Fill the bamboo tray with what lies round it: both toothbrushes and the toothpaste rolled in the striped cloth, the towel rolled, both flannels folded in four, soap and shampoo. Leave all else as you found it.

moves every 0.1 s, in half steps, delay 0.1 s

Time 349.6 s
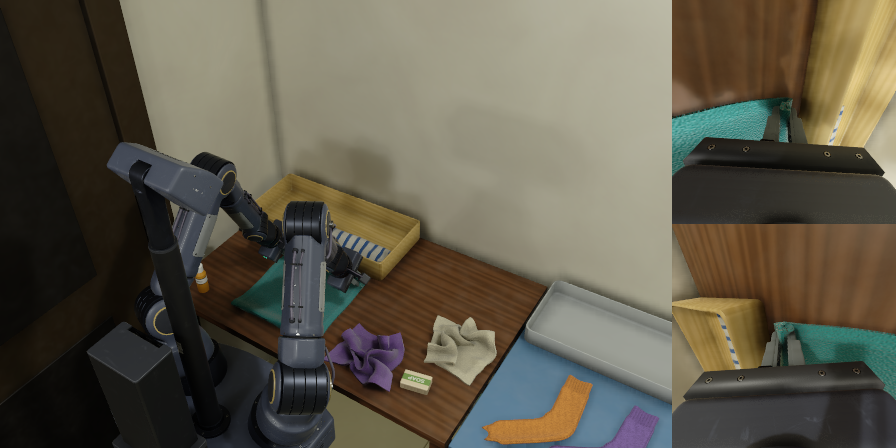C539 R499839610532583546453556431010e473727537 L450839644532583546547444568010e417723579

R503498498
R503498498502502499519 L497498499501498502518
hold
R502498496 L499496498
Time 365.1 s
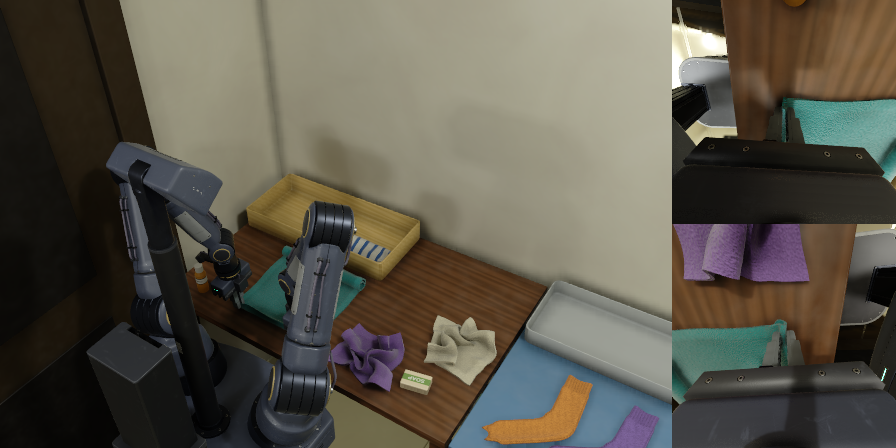C539 R465841559505600508444509418008e486716520 L416840592506600507556491582005e377713576

R499454496497502502500 L498454501498500504500
R498438497497502502500 L500438500497500502500
R498428497497500502500 L500430500495502503500
R498432497496500501500 L500434500
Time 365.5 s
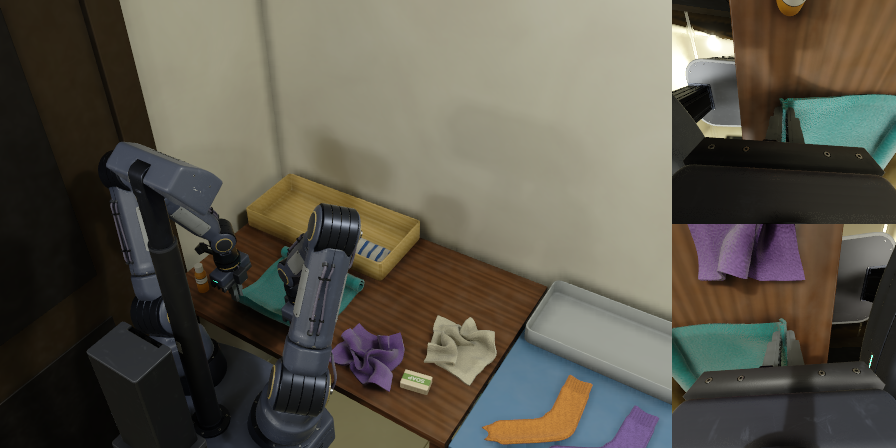C539 R465832559504600506443507418007e489713513 L416832592504600506556493582005e371711569

R497436499 L501436502497500502500
R498442501498500501500 L499440503
R499442503498500501500 L499442503
R499442503498500501500 L502442503498500501500
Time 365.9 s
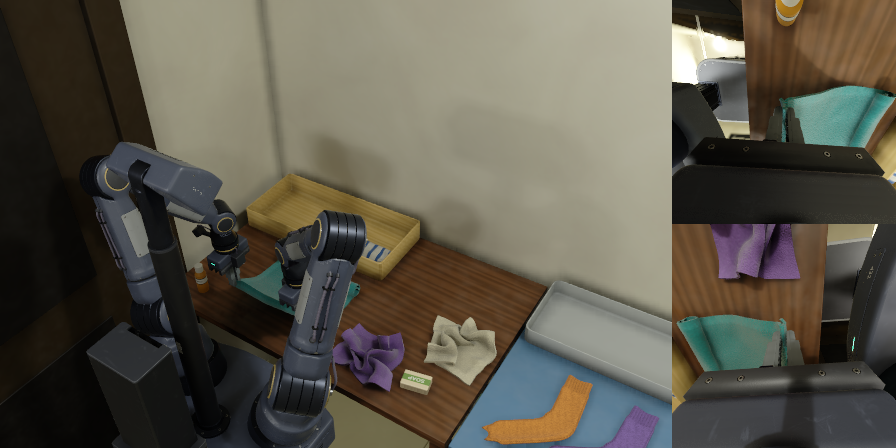C539 R464819559503600504443505418007e491710504 L416819593502600503557496582005e365708559

R501444504498500501500 L503444505
R505446507 L503446508
R510450515 L507450514
R517450525 L516450523
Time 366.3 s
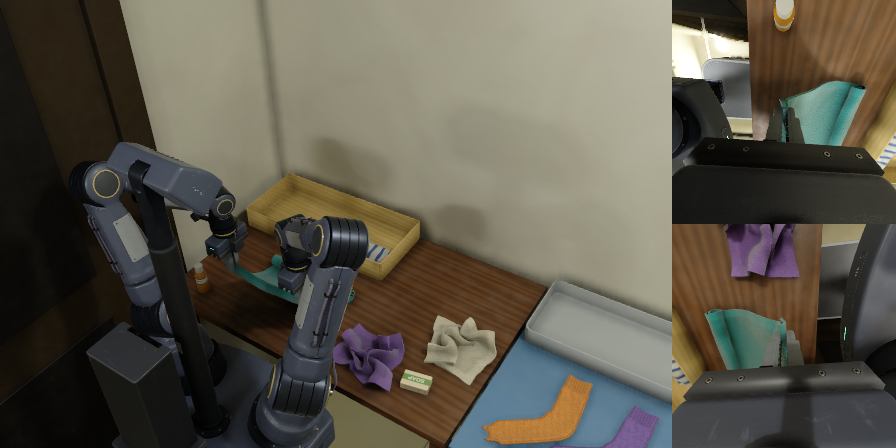C539 R465807560502600502443503418007e492708498 L416807594502600503557497582005e361707553

R525452536 L527452535
R534454545502500499500 L534454545503500501500
R536460548 L536460548
R535466547503500498500 L535466547502500499500
